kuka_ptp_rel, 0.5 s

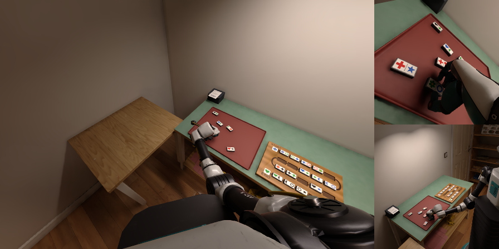R joints 22 -3 61 -35 -63 61, 544 -284 15, 0 0 -100, 64 -77 0, 16, tips 17 25 106, 17 68 107, 7 44 74, -10 40 66, -21 39 59. Torso joints 443. Base. Camera 69 -19 744, 64 -14 -75, -21 -98 0

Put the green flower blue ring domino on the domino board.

PTP_REL {A1 0.09, A2 0.05, A3 -1.44, A4 -0.36, A5 1.12, A6 0.86}
GRIP(9.5)
SET_thumb({thumb_x 0.9, thumb_y 2.0, thumb_z -1.9})
SET_index({index_x 1.3, index_y -4.4, index_z -2.2})
SET_middle({middle_x 0.0, middle_y -0.1, middle_z -3.2})
SET_ring({ring_x 0.1, ring_y -0.6, ring_z -1.8})
SET_little({little_x -0.5, little_y 0.5, little_z -2.1})
